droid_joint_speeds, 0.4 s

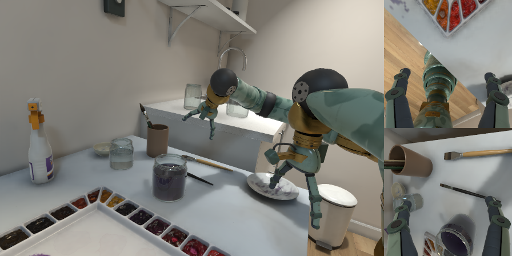R joints 105 71 -79 106 63 -114 -119, 408 -391 944, 13 -52 -84, -76 49 -43, 83, tips 0 -50 96, 0 49 97. L joints 106 12 -77 101 -80 103 1, 355 -46 930, 0 0 -100, 0 -100 0, 83, tips 0 50 96, 0 -49 97. Torso joints 240. Camera 607 194 1124, -28 -92 -28, -96 27 9

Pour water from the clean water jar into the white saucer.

[0.05, -0.06, -0.12, 0.08, -0.48, 0.26, -0.85, 0.00, 0.000, 0.000, 0.000, 0.000, 0.000, 0.000, 0.00, 0.00, 0.00, 0.00, 0.00, 0.00, 0.00, 0.00, 0.000, 0.000, 0.000, 0.000, 0.000, 0.000, 0.000]
